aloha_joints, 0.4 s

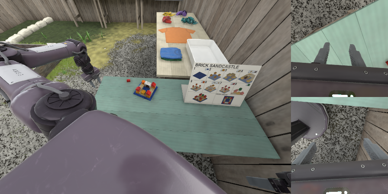R joints 159 67 -138 141 -84 28 110, 316 -266 285, 0 0 -100, 70 -71 0, 110. L joints 68 103 -89 81 -71 8 -16, 264 656 103, 0 0 -100, 100 8 0, 45. Torso joints 700. Base. Head 39 55. Camera 109 47 659, 44 36 -82, 63 -78 0
[1.193, 1.799, -1.557, 1.422, -1.234, 0.134, -0.276, 0.41, 2.774, 1.162, -2.409, 2.454, -1.462, 0.489, 1.920, 1.00, 0.700, 0.000, 0.000, 0.000, 0.684, 0.967]

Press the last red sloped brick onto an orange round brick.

[1.170, 1.500, -1.462, 1.263, -1.284, 0.058, -0.521, 0.41, 2.776, 1.164, -2.409, 2.456, -1.464, 0.489, 1.921, 1.00, 0.700, 0.000, 0.000, 0.000, 0.682, 0.967]
